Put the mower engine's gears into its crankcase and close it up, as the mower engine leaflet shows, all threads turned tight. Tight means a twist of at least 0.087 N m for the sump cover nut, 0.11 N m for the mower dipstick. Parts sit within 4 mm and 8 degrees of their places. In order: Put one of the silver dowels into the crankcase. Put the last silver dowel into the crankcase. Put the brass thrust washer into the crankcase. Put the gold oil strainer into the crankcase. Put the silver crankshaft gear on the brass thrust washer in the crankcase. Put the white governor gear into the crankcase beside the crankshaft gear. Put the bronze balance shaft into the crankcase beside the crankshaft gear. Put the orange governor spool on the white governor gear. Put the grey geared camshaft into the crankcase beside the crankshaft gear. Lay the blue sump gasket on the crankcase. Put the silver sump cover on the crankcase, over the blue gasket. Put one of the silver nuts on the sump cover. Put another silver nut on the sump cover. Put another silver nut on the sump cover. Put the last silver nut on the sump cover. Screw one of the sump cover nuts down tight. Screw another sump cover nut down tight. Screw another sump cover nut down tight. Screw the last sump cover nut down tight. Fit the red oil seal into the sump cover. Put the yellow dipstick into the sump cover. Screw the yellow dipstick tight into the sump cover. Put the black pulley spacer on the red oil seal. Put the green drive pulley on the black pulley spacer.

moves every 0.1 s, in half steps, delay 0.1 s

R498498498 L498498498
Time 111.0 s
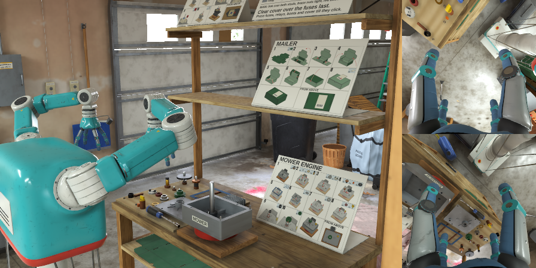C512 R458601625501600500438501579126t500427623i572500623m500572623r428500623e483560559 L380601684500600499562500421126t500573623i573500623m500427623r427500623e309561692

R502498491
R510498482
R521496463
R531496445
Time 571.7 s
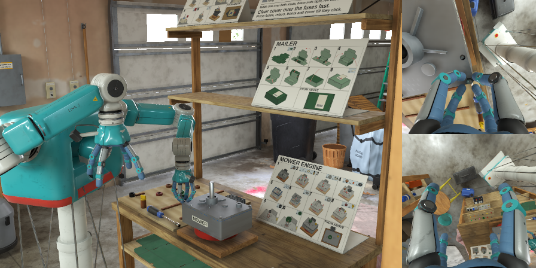C512 R445574494500600500532500595126t500427623i572500623m500572623r428500623e389550460 L481646634500600501467501405020t500517623i517500623m500483623r483500623e479573704

Li495500500m500505500r505500500
Lt500495500i495500500m500505500r505500500
Lt500495500i495500500m500505500r505500500
Li495500500m500505500r505500500
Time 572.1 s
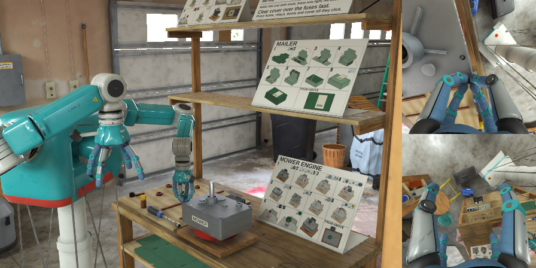C512 R445574494500600500532500595126t500427623i572500623m500572623r428500623e389550460 L481646634500600501467501406009t500511623i511500623m500489623r489500623e479573704

Lt500495500i494500500m500506500r500500499
Lt500499500i498500499m500502499r503500499
Lt500495497i492500495m500508495r509500495
Lt500495496i491500494m500510494r511500495
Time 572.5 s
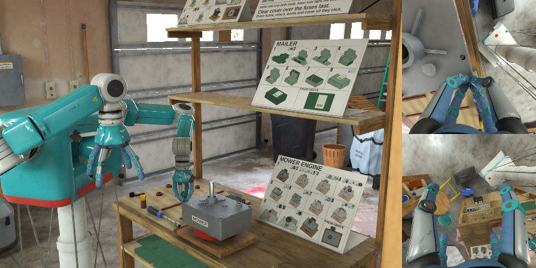C512 R445574494500600500532500595126t500427623i572500623m500572623r428500623e389550460 L481645634500600501467501406003t500508624i508500624m500491624r490500624e479573704

L498502500500524500500i492500495m500508495
L498504500500568500500t500494497i491500495m500509495r510500495
L498508500500600500500t500493497i490500495m500510495r511500495
L498510500500610500500t500492496i488500494m500511494r512500493
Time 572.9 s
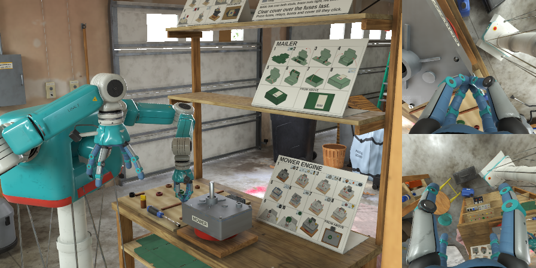C512 R445574494501600500532500595126t500427623i572500623m500572623r428500623e389550460 L481645634500600501438500422000t500505622i507500622m500493622r492500623e479572704

L498512500500612500500i487500493m500513493r514500493e505490493
L498512500500614502500t500493496i486500492m500514492r515500492e506486491
L498512500500612502500t500492495i485500491m500515491r516500490
L498512500500612502500i484500490r517500490
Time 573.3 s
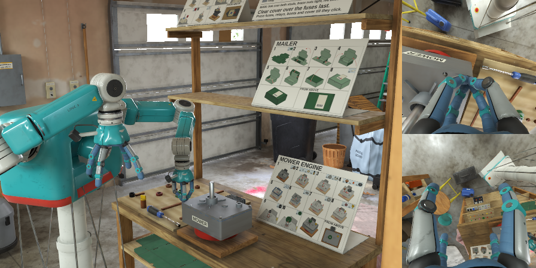C512 R445574494501600500532500595126t500427623i572500623m500572623r428500623e389550460 L481645634500600501400500494000t500505622i507500622m500493622r492500623e480569703

L498512500500612500500
L498512500500612500500
L498512500500610502500e505490493
L500512500500612502500e505492487
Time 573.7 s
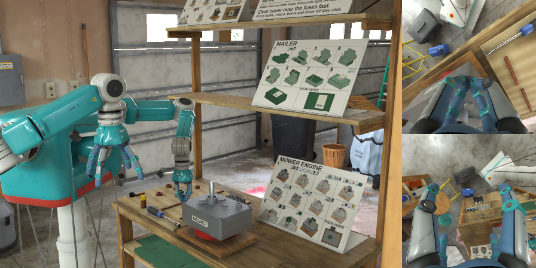C512 R445574494501600500532500595126t500427623i572500623m500572623r428500623e389550460 L481645634500600500428500570000t500505622i507500622m500494622r492500623e480566702

L498512500500612500500e504496489
L498512500500612500500e504494491
L498512500500612502500
L500512500500612500500
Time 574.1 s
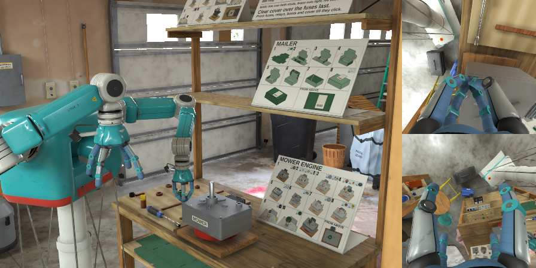C512 R445574494501600500532500595126t500427623i572500623m500572623r428500623e389550460 L481645634500600500504500600000t500505622i507500622m500494622r493500623e481563701

L498512500500612500500
L498512500502612500500
L500512500502612500500
Re500502500 L500512500500610502500e505492487
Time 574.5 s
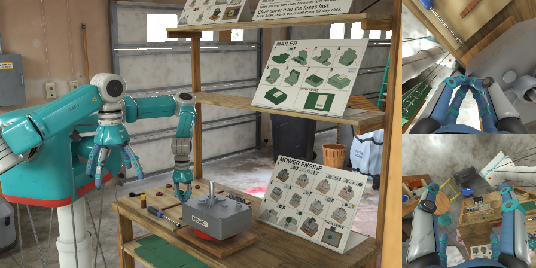C512 R445574494501600500532500595126t500427623i572500623m500572623r428500623e389550460 L481645635500600501577499564000t500505622i507500622m500494622r493500623e482560700

L498512500500610502500e505488487
L498512500500612500500
L498512498500612500500
L498512498500612500500
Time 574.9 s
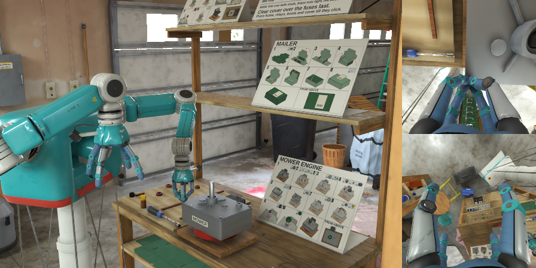C512 R445574494500600500532500595126t500427623i572500623m500572623r428500623e389550460 L481645635500600501599500487000t500505622i507500622m500494622r493500623e482557698

L498512500500612502500
L500512500500612502500
L500512498500612500500e505494485
L500512498498614500500e505490485
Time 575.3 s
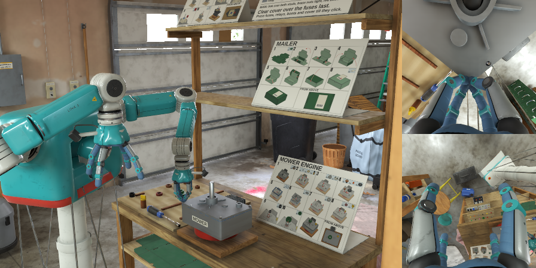C512 R445574494501600500532500595126t500427623i572500623m500572623r428500623e389550460 L481645635500600501557501418000t500506622i507500622m500494622r494500622e483555697

L498512498498588502500e504496489
L498512498500542502500e503506495
L498512498500512500500
hold
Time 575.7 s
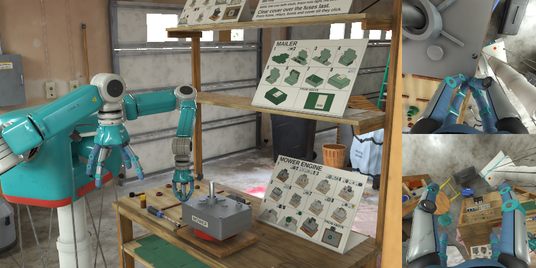C512 R445574494500600500532500595126t500427623i572500623m500572623r428500623e389550460 L481645635500600501511501401000t500505622i507500623m500494622r493500623e483552695

hold
Lt500493496i486500492m500513492r514500492
Lt500500498i495500496m500504496r505500496
Lt500509501i506500500m500493500r494500500
Lt500511502i509500501m500490501r490500501
L498510500t500510502i510500502m500490502
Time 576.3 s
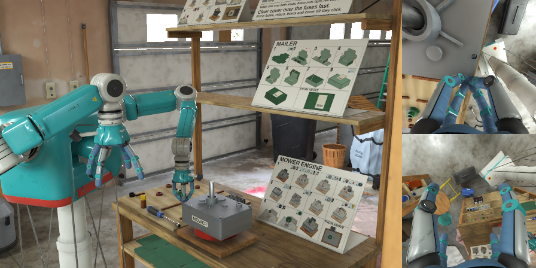C512 R445574494501600500532500595126t500427623i572500623m500572623r428500623e389550460 L481646634500600500510500400003t500509622i509500621m500492621r492500622e483553695

Li509500502m500489504r492500502
Li505500501m500490504r496500501
Lt500504502i505500502m500495502r499500500
L498500502500478502500t500504502i505500502m500494502
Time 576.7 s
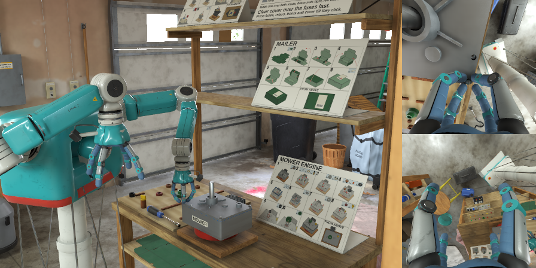C512 R445574494500600500532500595126t500427623i572500623m500572623r428500623e389550460 L481646634500600500510500400015t500514622i515500622m500486622r483500624e483553695

L498492502500436502500t500504502
L498488502500408500500t500504501i504500501m500497501
L498490500500400500500t500501500i501500500m500501500
L498496500500398500500t500499499i499500499e499508504
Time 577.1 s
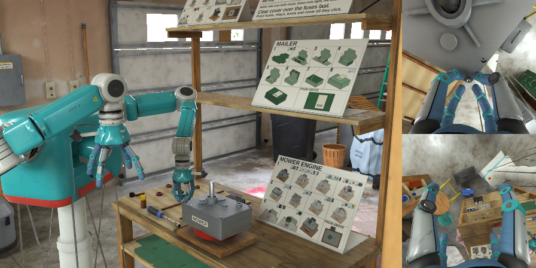C512 R446574494500600500532500595126t500427623i572500623m500572623r428500623e389550460 L481645634500600500556500417024t500519624i519500624m500481624r483500623e483554696

L498498500500400500500i498500499m500502499
L498500500500400500500
L500502500500398500500t500499500
L500504502500420500500i499500500
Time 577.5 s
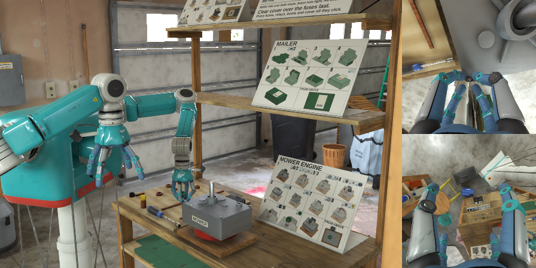C512 R445574494500600500532500595126t500427623i572500623m500572623r428500623e389550460 L481645634500600500598500479021t500517623i518500623m500483623r483500623e482556698

L498500500500462500500
L498498500
L498498500500500500500
hold
Lt500495500i495500500m500504500r505500500
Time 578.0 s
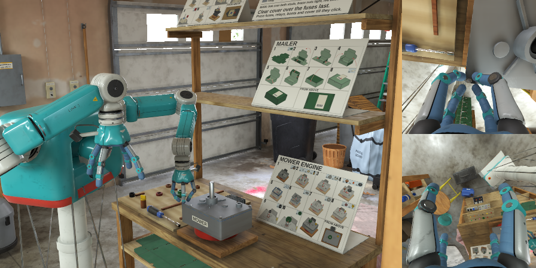C512 R445574494500600500532500595126t500427623i572500623m500572623r428500623e389550460 L481646634500600500600500506020t500517623i517500623m500483623r483500623e482558698

hold
Lt500495500m500505500r506500500
Lt500495500i495500500m500505500r506500500
Lt500495500i495500500m500505500r506500500
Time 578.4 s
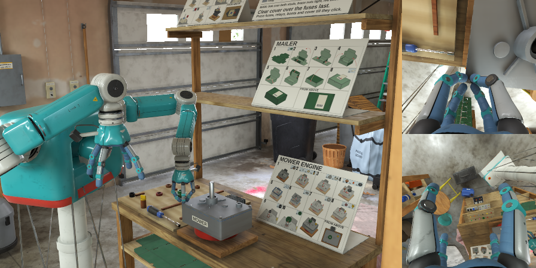C512 R445574494500600500532500595126t500427623i572500623m500572623r428500623e389550460 L481646634500600500600500505011t500512623i513500623m500487623r488500624e482558698

Lt500495500i495500500m500505500r506500500
Lt500500499i495500500m500505500
Lt500501499i499500500r501500499
Lt500492496i490500495m500509495r511500494
Li491500494
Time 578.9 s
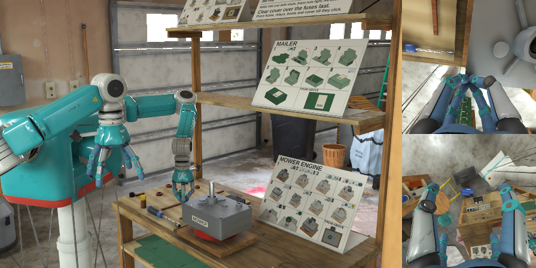C512 R445574494500600500532500595126t500427623i572500623m500572623r428500623e389550460 L481645634500600500600500505005t500510623i509500624m500491624r491500625e482558698

L500504502500524500500e502496491
L500514502500568500500i492500495r509500495
L500520502500600502500t500495497i491500495m500508495r510500494
L501524504500612502500t500494497i489500494m500510494r512500493
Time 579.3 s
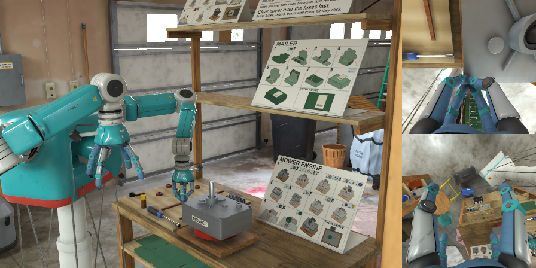C512 R445574494501600500532500595126t500427623i572500623m500572623r428500623e389550460 L481645634500600500598500482000t500505622i508500623m500493622r494500623e482556698

L501524504500614502500t500493496i487500493m500511493r513500492
L500524502500614500500i486500493m500512493r515500492e505500487
L500524502500588500500t500491495i485500492m500514492r516500491e505502487
L500524502500544502500t500491494i485500491m500515491r517500490e505506487
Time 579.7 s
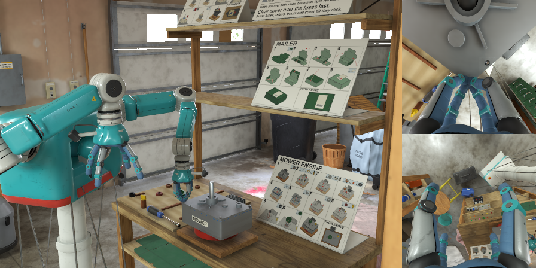C512 R445574494501600500532500595126t500427623i572500623m500572623r428500623e389550460 L481645634500600500553500415000t500505622i507500622m500493622r494500622e483554696

Lt500490494i484500490m500516490r518500489e504514491
Lt500489493i482500489m500517489r519500488
Lt500488493i481500488m500519488r520500487
L500520502t500490493i483500489m500516489r518500488
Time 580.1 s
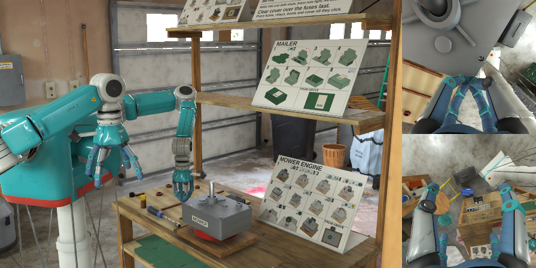C512 R445574494501600500532500595126t500427623i572500623m500572623r428500623e389550460 L481645634500600500537500407000t500505622i507500622m500493622r494500622e483553696

L500510502t500499497i494500495m500506495r507500495
L500504502t500509501i506500500m500494500r493500500
L500498502t500512501i510500501m500489501r489500501
L498494502t500510502i510500502r487500502
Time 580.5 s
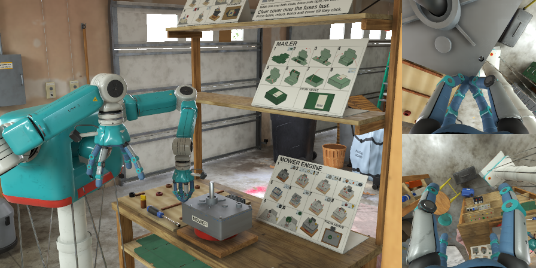C512 R445574494500600500532500595126t500427623i572500623m500572623r428500623e389550460 L481646635499600500536501407004t500509621i509500621m500491621r492500621e483553696

L498490500
Lr496500501
L498496500
Lr501500500
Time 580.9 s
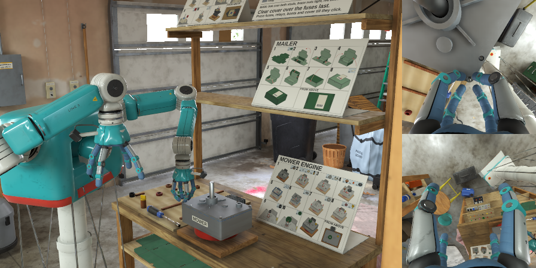C512 R445574494500600500532500595126t500427623i572500623m500572623r428500623e389550460 L481645635499600500536501407022t500517623i517500623m500482623r481500623e483552696

hold
hold
L508476509500482500500t500501500i501500500m500499500r499500500
L520458516500458500500
L530468527500428500500
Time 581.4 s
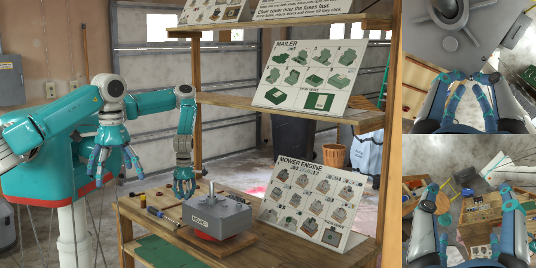C512 R445574494500600500532500595126t500427623i572500623m500572623r428500623e389550460 L483641636499600500545501411023t500518623i518500623m500482623r482500623e482551697

L537488533502404500500
L537498533502394500500e488498523
L537500529500392500500e490498518
L532500528500390500500e490500518
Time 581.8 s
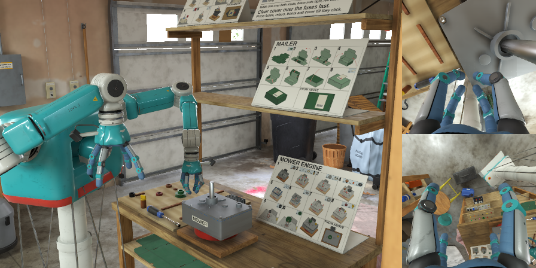C512 R445574494500600500532500595126t500427623i572500623m500572623r428500623e389550460 L490639643499600501593501463024t500518623i518500623m500481623r481500623e479549703

L530500528502390500500e491500516
L530500528502392500500
L532500528500390500500
L532500528500390500500
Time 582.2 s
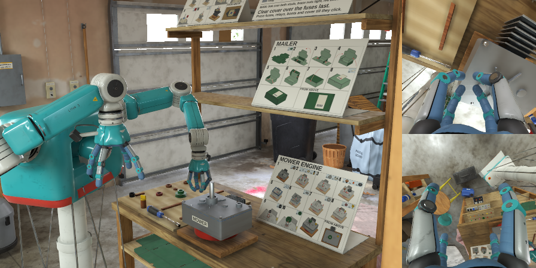C512 R445574494500600500532500595126t500427623i572500623m500572623r428500623e389550460 L497640649499600501590501544024t500518623i518500623m500481623r481500623e476549707

L533500530500392500500
L538500535502390500500e495498507
L542502534502396500500
L534518526500424498500
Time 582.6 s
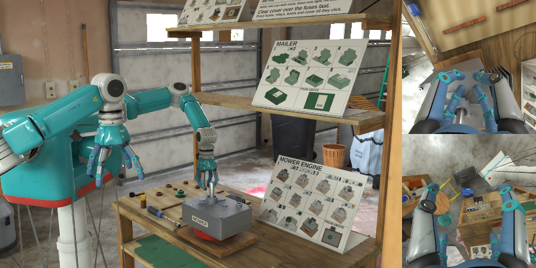C512 R445574494500600500532500595126t500427623i572500623m500572623r428500623e389550460 L506640656499600501529500596024t500518623i518500623m500481623r481500623e475550710

L520532518500456498500
L508522511500480500500
hold
hold
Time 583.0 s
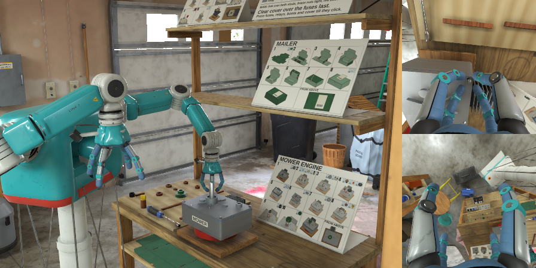C512 R446574494500600500532500595126t500427623i572500623m500572623r428500623e389550460 L510645660499600501499499600024t500518623i518500623m500481623r481500623e475552710

hold
L498500500t500496500i495500500m500504500r505500500
L500500502t500495500r506500500
L500500502t500495500i495500500m500505500
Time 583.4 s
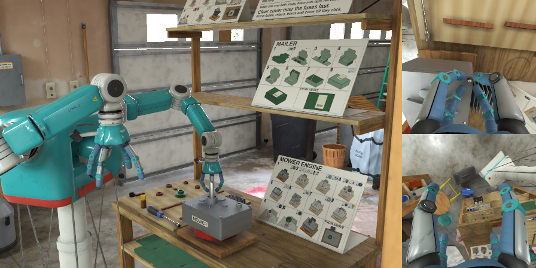C512 R445574494500600500532500595126t500427623i572500623m500572623r428500623e389550460 L510645660499600501499499600021t500517623i517500623m500482623r483500624e475553710

Lt500495500i494500500m500505500r506500500
Lt500495500i494500500m500505500r506500500
L498498500500506498500t500495500i494500500m500505500r506500500
L498506500500542498500t500495500i494500499m500505500r506500499
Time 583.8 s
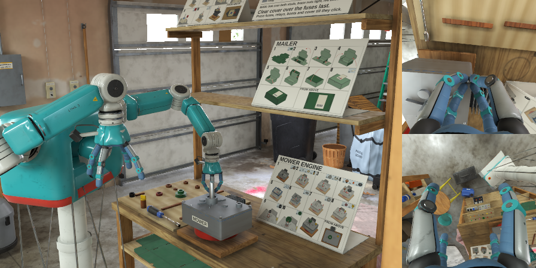C512 R445574494500600500532500595126t500427623i572500623m500572623r428500623e389550460 L510646660499600501500499600009t500511623i511500624m500488623r489500624e475553710

L498516500500582500500t500495500i494500499m500505500r502500499
L496518501502600502500t500499499i498500499m500502499r502500499e506506491
L496520501502604502500t500494496i490500495m500509495r510500495e506504491
L498522500500604502500
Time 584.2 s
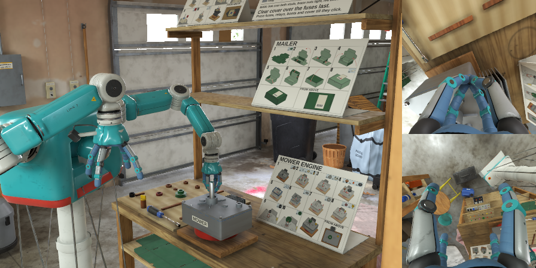C512 R445574494501600500532500595126t500427623i572500623m500572623r428500623e389550460 L510646660500600501555499583005t500509624i508500623m500491623r490500624e475553710

L498520502500604502500
L496520503500604502500
L498520502500604502500t500496498r509500496e505510495
L498522502500604502500t500495498i490500495m500507496r510500495e505506493
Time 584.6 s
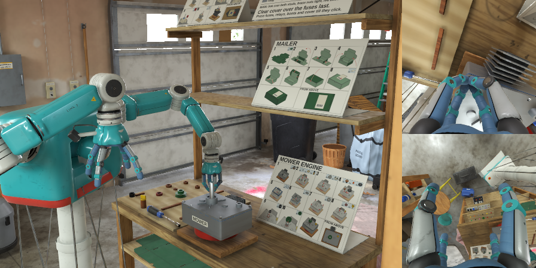C512 R445574494501600500532500595126t500427623i572500623m500572623r428500623e389550460 L510646660500600500598500521000t500506622i507500622m500494621r494500622e475553710

L498522502502598502500t500494497i488500494m500508495r511500494
L498522502502562502500t500494496i487500492m500510494r512500493
L498522502500522502500t500493496i485500492m500510494r514500492
Lt500492495i484500491m500512493r515500491
